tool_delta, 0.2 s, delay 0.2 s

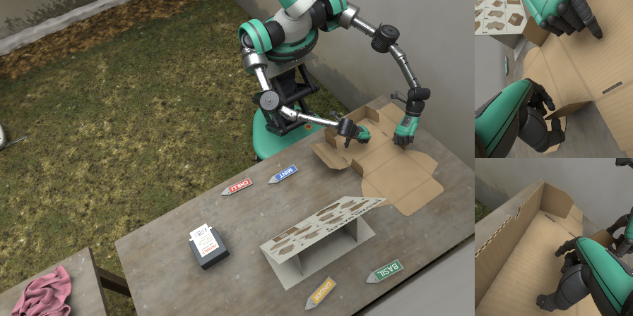R 391 1253 837, 0 100 -1, 89 0 46, 53, tips 16 1 124, 14 96 125, 7 43 75, -10 40 66, -21 39 60. L 588 1216 793, 35 92 -18, 74 -15 66, 7, tips 18 -29 106, 18 -59 108, 6 -43 74, -10 -41 66, -21 -39 59. Base. Camera 2049, -11 84 53, 99 13 0

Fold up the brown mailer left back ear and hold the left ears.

R500493520502501501485t501505501i502479501m500500500r500500500l500500500 L499501512499497505493t500493500i501508500m500500500r500500500l500500500
